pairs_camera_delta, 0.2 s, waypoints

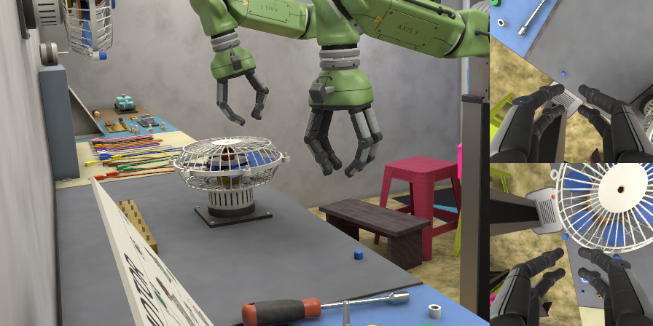R 6 -103 1229, 29 92 25, -94 32 -11, 21, tips 18 -18 146, 18 18 146, -18 18 146, -18 -18 147. L 153 2 882, 7 97 23, -82 -7 56, 20, tips 18 18 147, 18 -19 147, -18 -18 146, -18 19 147. Base. Camera 355, -7 -97 -22

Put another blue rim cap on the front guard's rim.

R: position x=+1 y=-1 z=+0 rotation rx=+0.0 ry=+0.0 rz=+0.1 grip=-1 index index_x=+0 index_y=-1 index_z=+0 middle middle_x=+0 middle_y=-1 middle_z=+0 ring ring_x=+0 ring_y=+1 ring_z=+0 | L: position x=+14 y=+36 z=+4 rotation rx=+3.0 ry=+3.1 rz=-1.8 middle middle_x=+0 middle_y=+0 middle_z=+0 ring ring_x=+0 ring_y=-1 ring_z=+0
